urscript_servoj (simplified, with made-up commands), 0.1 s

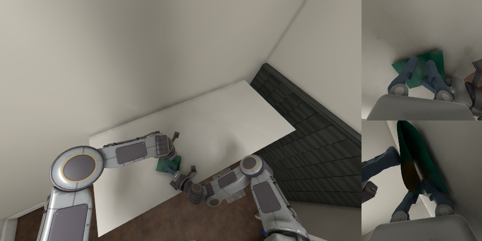R joints 65 19 46 114 -51 49 -35, 320 46 938, 65 64 -42, -30 -29 -91, 1. L joints 109 3 52 92 46 -16 131, 387 25 963, 2 -12 -99, -76 -65 6, 16. Torso joints 576. Base. Head -6 60. Camera 226 -7 1602, 49 -5 -87, -10 -99 0
right: servoj([1.1390, 0.3309, 0.8027, 1.9947, -0.8909, 0.8534, -0.6135])
right: rq_move(251)
left: servoj([1.8938, 0.0537, 0.9099, 1.5984, 0.7958, -0.2870, 2.2825])
left: rq_move(198)
set_torso([0.576])
set_base([0.000, 0.000, 0.0000])
set_head([-0.1009, 1.0522])

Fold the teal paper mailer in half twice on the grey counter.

right: servoj([1.1355, 0.3295, 0.8025, 1.9900, -0.8885, 0.8527, -0.6094])
right: rq_move(255)
left: servoj([1.9083, 0.0837, 0.8850, 1.6289, 0.7243, -0.2953, 2.1067])
left: rq_move(188)
set_head([-0.1027, 1.0516])
